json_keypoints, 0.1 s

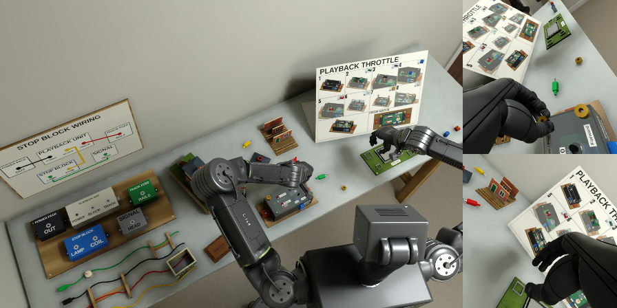R 499 -257 1002, 0 0 -100, 94 34 0, 24, tips 12 21 104, 20 58 106, 5 58 105, -8 34 56, -18 33 50. L 446 10 928, -1 0 -100, -65 76 1, 6, tips 16 -29 105, 20 -47 105, 6 -50 105, -8 -36 47, -18 -35 43. Base. Camera -136 378 2256, 48 -10 -87, -17 -99 2
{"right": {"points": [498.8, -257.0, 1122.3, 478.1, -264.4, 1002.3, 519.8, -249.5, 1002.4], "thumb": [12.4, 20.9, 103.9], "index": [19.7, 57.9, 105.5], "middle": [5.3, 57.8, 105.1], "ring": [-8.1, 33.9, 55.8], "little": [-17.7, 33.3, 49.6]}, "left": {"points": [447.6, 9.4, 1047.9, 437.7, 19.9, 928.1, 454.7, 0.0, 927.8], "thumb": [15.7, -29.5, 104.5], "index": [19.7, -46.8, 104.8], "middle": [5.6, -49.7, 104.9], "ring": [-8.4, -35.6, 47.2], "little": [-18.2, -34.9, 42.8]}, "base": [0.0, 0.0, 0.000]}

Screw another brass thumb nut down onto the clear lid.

{"right": {"points": [499.4, -257.0, 1122.0, 478.5, -264.4, 1002.0, 520.5, -249.4, 1002.0], "thumb": [12.2, 21.0, 104.0], "middle": [5.3, 57.3, 105.3], "ring": [-8.1, 33.9, 55.2], "little": [-17.5, 33.3, 49.7]}, "left": {"points": [448.6, 9.4, 1048.4, 442.9, 18.8, 928.5, 453.6, 1.9, 928.4], "thumb": [8.9, -42.3, 99.6], "index": [19.1, -43.5, 104.2], "middle": [5.5, -45.8, 103.4], "ring": [-8.5, -35.8, 47.1], "little": [-17.7, -34.3, 43.2]}}
